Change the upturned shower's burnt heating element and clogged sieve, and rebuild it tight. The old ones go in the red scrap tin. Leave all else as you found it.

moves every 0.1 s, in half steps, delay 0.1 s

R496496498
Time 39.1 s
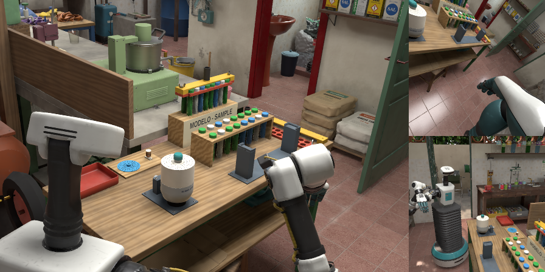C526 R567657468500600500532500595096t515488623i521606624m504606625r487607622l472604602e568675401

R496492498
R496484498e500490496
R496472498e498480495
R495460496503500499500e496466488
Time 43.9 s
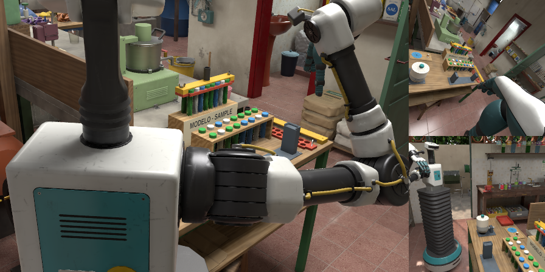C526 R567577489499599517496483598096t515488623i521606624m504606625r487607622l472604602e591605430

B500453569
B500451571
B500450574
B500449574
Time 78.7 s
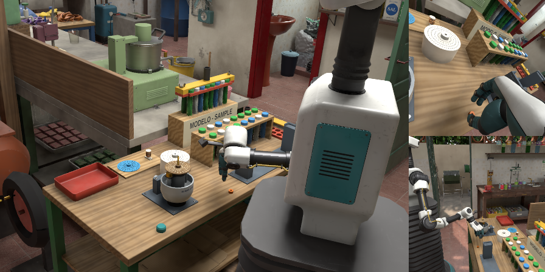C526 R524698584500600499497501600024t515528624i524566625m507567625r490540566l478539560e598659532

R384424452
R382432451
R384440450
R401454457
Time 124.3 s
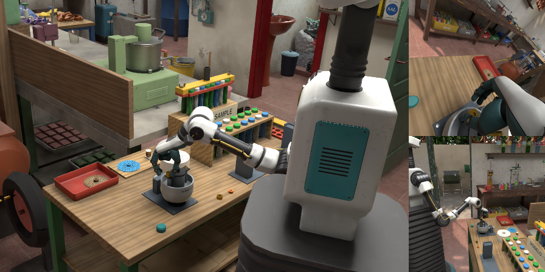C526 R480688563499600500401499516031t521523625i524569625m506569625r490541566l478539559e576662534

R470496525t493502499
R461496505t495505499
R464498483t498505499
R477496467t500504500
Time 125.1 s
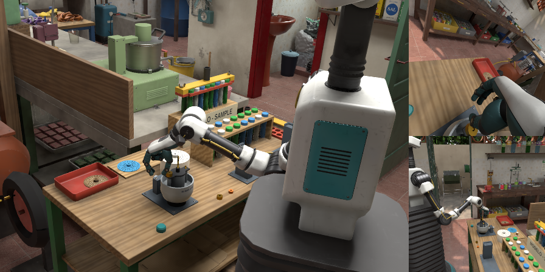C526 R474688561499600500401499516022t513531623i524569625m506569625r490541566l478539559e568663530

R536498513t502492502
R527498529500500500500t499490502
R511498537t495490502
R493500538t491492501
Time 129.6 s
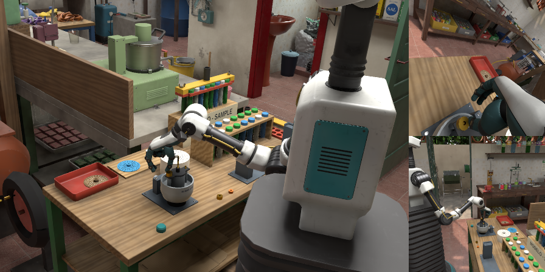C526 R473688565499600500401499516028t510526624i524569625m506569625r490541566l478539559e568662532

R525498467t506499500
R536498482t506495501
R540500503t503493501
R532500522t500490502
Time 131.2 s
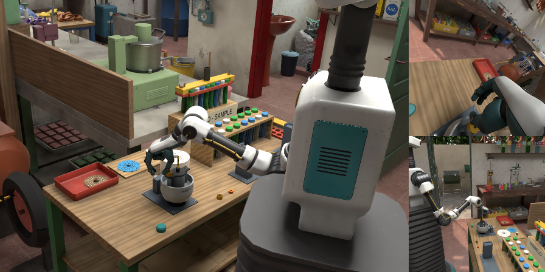C526 R475687560499600500401499516021t516533623i524569625m506569625r490541566l478539559e571663530

R516498535t499493501
R497500538t497497500
R477498525t497500500
R466498508t497502499
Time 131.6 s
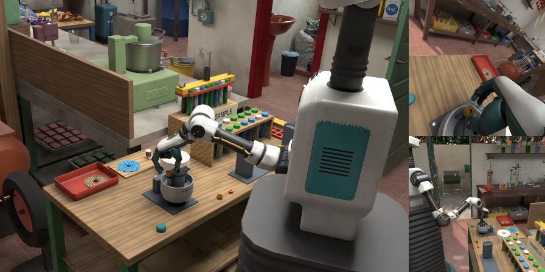C526 R479688567499600500401499516033t518521625i524569625m506569625r490541566l478539559e575660537

R466496488t498503499
R472496473t500504499
R489496463t502503500
R506498459t504501501
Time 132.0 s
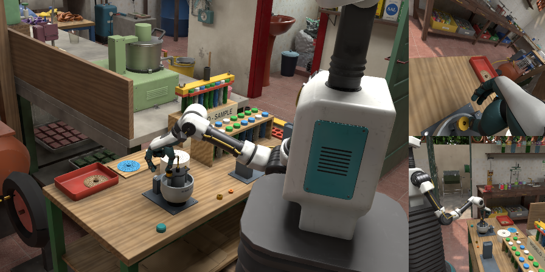C526 R473688566499600500401499516029t511525624i524569625m506569625r490541566l478539559e569662534

R526498468t504498501
R537500483
R538498507t500495501
R529498523
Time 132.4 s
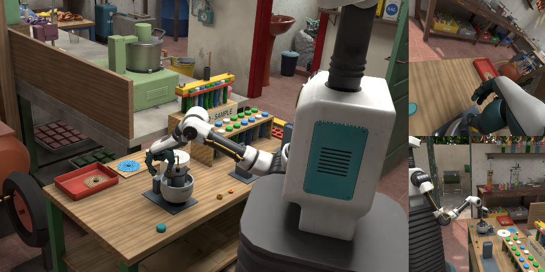C526 R476688560499600500401499516026t517528624i524569625m506569625r490541566l478539559e572664530

R512496533t497497500
R494498534t496501500
R475496524t497501500
R466498510t498502500
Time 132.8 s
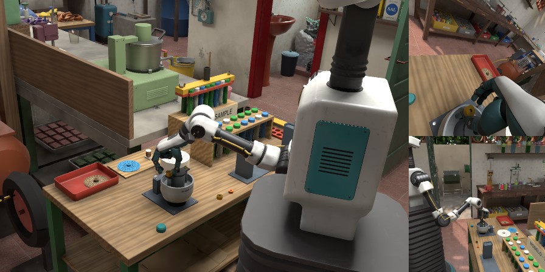C526 R480688566499600500401499516031t516522625i524569625m506569625r490541566l478539559e576661537

R466496488t499502499
R474496474t500502499
R489496463t502502500
R506498459t504499500
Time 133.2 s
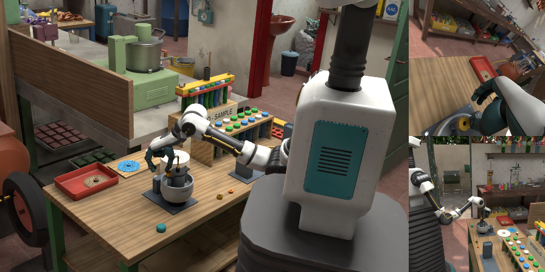C526 R473688565499600500401499516026t511527623i524569625m506569625r490541566l478539559e568662532

R529500467t504497501
R543500479t503495501
R548498505t500494501
R539496521
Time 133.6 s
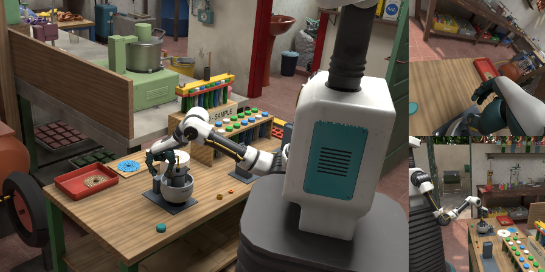C526 R477688560499600500401499516026t517527624i524569625m506569625r490541566l478539559e572664530

R522496520t499499500
hold
Rt499501500
hold
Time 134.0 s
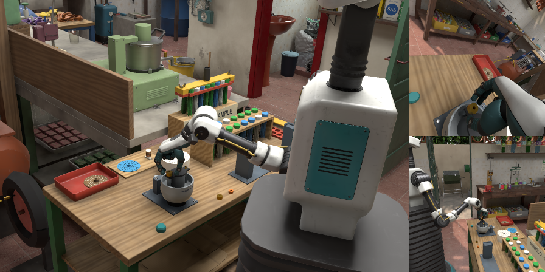C526 R482688563499600500401499516029t516524624i524569625m506569625r490541566l478539559e579661536

hold
hold
R489498515
R477498529
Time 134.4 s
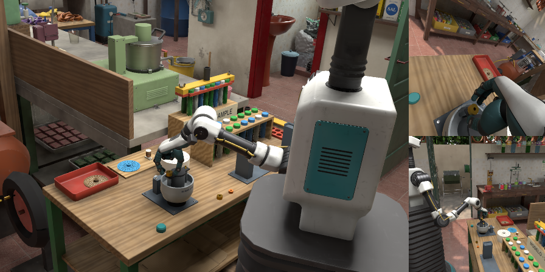C526 R482688563499600500401499516029t515525624i524569625m506569625r490541566l478539559e579661536

R465498527
R463498511
R465496490
R472496473
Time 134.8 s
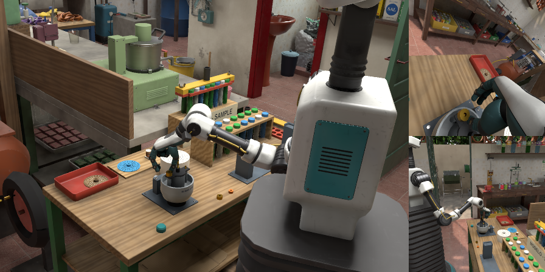C526 R476688568499600500401499516029t514525624i524569625m506569625r490541566l478539559e570661535

R489496463
R508498460t503499501
R526498470t503497501
R537500485t502495501
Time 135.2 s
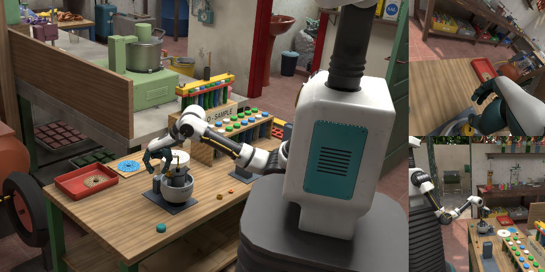C526 R473688562499600500401499516024t515529624i524569625m506569625r490541566l478539559e568663531

R538498507t500494501
R530498521t498495500
R512496533
R494498534t496501500
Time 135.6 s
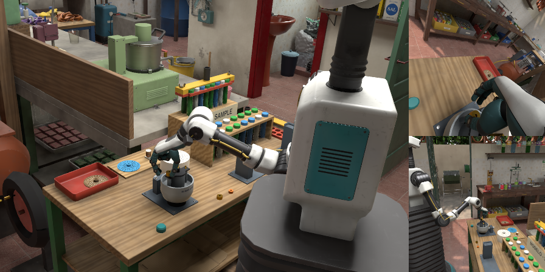C526 R479688562499600500401499516031t518522625i524569625m506569625r490541566l478539559e576662534

R477496525t498502500
R466498508t499503500
R466496488
R474496474t501502500
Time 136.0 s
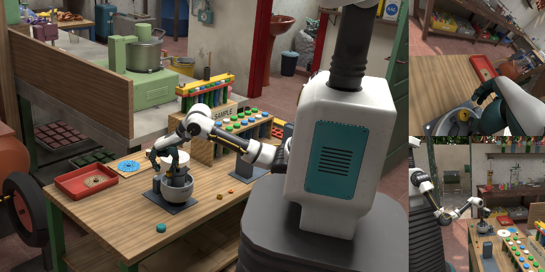C526 R475688567499600500401499516030t513523625i524569625m506569625r490541566l478539559e570661535

R491496464t503502500
R508498460
R529498467t504497500
R543500479t502495501
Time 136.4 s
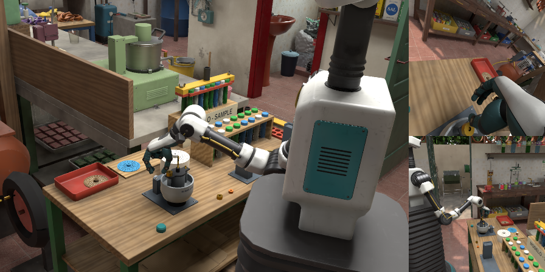C526 R473688562499600500401499516024t514530624i524569625m506569625r490541566l478539559e568663531

R547498502t500494501
R540498519t499502500i500495500m500495500
R525498519500498500500t498505500
R512498507499496502500t498506500i500495500m500495500
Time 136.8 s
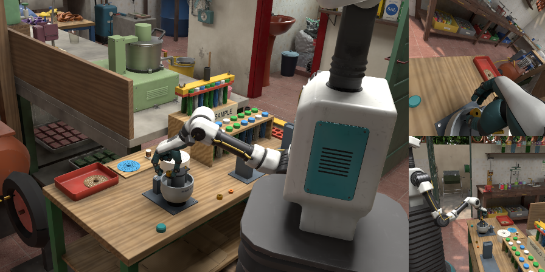C526 R482688562499600500401499516025t516526625i524566625m506566625r490541566l478539559e579661536

R503498499499492502500t499505500i500495500m500495500
R502496496500490500500t500505500i500495500m500495500
R501498498500486500500t500501500i500499500m500499500
R501498498500482500500t501508498i499496499m500496498r500500499
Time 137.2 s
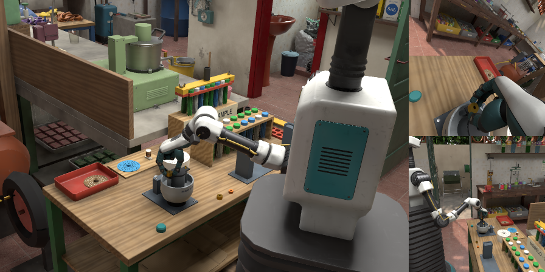C526 R482688563498600500401498511016t515531625i524562626m507562626r490541566l478539559e581660538

R501498498500478500500t502515495i498492497m499493496r500500497l500500497
R501496498500476500500t502520492i498490496m499490495l501500497
R501494498500478500500t502519493r500500497
R501492498500482500500t502519493i498488496m500490496r500500497l501501498
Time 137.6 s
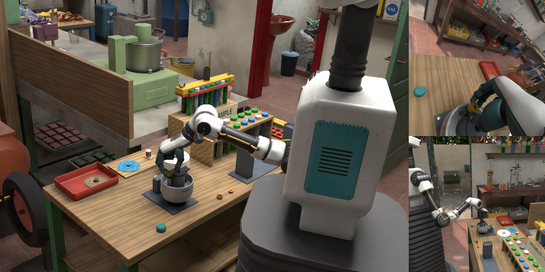C526 R483688563498600500400498498014t515533624i524562626m506561625r490541563l478539557e582658541

R499492497500484500500t501515495i498489497m500492497l501501498
R499492497500486500500t501512496i498491497m500493498r500500497l500500498
R501494498500490500500t501513496l500500498
Rr500501497l500500498
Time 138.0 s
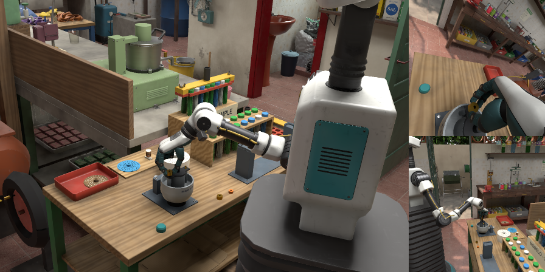C526 R482687563498600499401498487014t515533624i524562626m506561625r490541560l479540555e581656544

R501496498l500501498
Ri499491498r500501498l500501498
Rr499501498
R504484495502504501500m500494497l500501499
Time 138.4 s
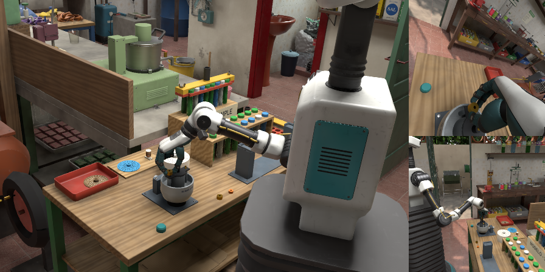C526 R482687563498600499401498484014t515533624i524562626m506561625r490541557l478541552e581655545

R509464493502510501500t500513496r499501499
R531450487500524500500m500493497r500501499
R565446479500542500500t501512497i499492498m500494498
R591462479500556500500
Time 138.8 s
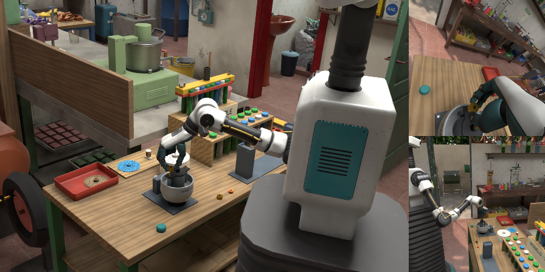C526 R485682562498600500400498492014t514533624i524562626m506561625r490542556l478542551e585653547

R602490490500566500500t502515495i498492497m500493497
R597520506500570500500t502517495i498491497m499492497
R588552522498580499500t502518494
R574576535500588500500i498491497
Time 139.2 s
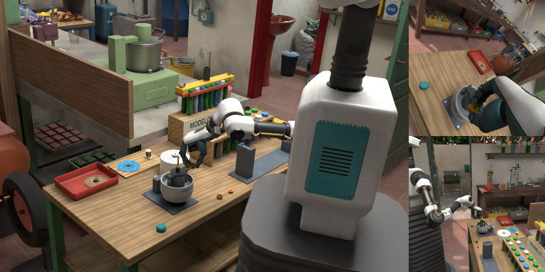C526 R503679561498600501405498532014t515532624i524561626m506561625r490543556l478542551e608639555

R555594540500588500500
R539602536501582498500
R526608526499572497500
R516618518499568497500
